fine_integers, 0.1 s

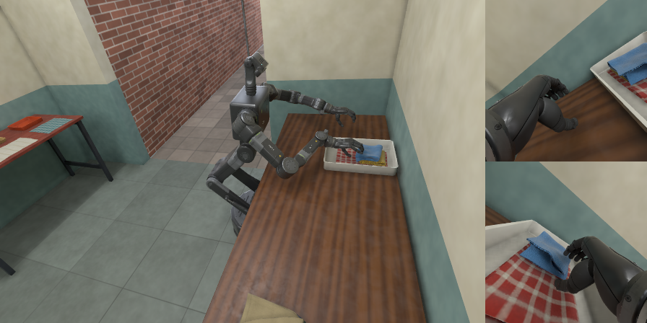R 618 -27 59, 60 3 -80, 80 -1 60, 57, tips 15 11 124, 21 83 125, 4 84 125, -13 84 122, -27 85 110. L 572 230 113, 50 -5 -87, -87 0 -50, 59, tips 15 -10 125, 21 -84 126, 4 -84 126, -13 -84 122, -27 -86 109. Base. Camera 499 -1392 986, -32 75 -58, 94 30 -13
61791,-2699,5879,18623,18682,6474,5722,1510,1140,12443,2122,8335,12534,403,8389,12531,-1274,8433,12195,-2685,8488,11042,57200,23019,11273,-19290,19617,-5694,5871,1477,-1021,12457,2103,-8375,12580,411,-8407,12564,-1260,-8418,12174,-2738,-8625,10948,0,0,0

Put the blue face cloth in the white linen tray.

61896,-2702,5679,18575,18643,6522,5712,1511,1051,12443,2126,8288,12534,400,8353,12528,-1278,8417,12195,-2722,8753,10940,57207,23034,11261,-19291,19618,-5695,5893,1486,-996,12456,2099,-8395,12580,414,-8427,12567,-1256,-8437,12176,-2737,-8621,10950,-1,-1,0
